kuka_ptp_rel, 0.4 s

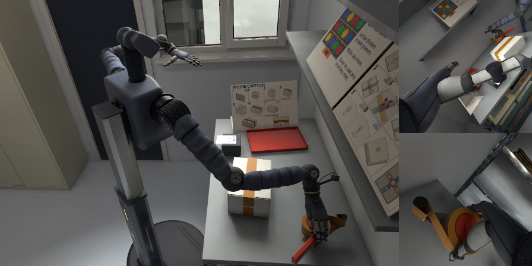R joints 13 50 6 59 9 -90 97, 361 -729 79, 0 0 -100, -54 -84 0, 96, tips 18 -17 121, 21 109 123, 4 102 126, -12 113 117, -28 99 105. L joints 114 79 -104 109 132 -56 -46, 469 262 424, 11 -25 -96, -38 88 -28, 96, tips 123 -4 33, 27 -144 97, 4 -154 102, -17 -144 98, -39 -123 85. Torso joints 871. Base. Camera -417 -1068 1095, 47 67 -57, 78 -62 -8

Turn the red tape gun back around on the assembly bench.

R: PTP_REL {A1 -18.63, A2 4.07, A3 5.77, A4 14.61, A5 7.98, A6 10.83, A7 -11.19}
R: GRIP(92.1)
R: SET_thumb({thumb_x -2.6, thumb_y -1.4, thumb_z 0.5})
R: SET_middle({middle_x 0.5, middle_y -1.0, middle_z 0.2})
R: SET_ring({ring_x 0.1, ring_y -1.1, ring_z 0.6})
L: PTP_REL {A1 0.06, A2 0.23, A3 0.06, A4 0.04, A5 0.08, A6 -0.17, A7 -0.10}
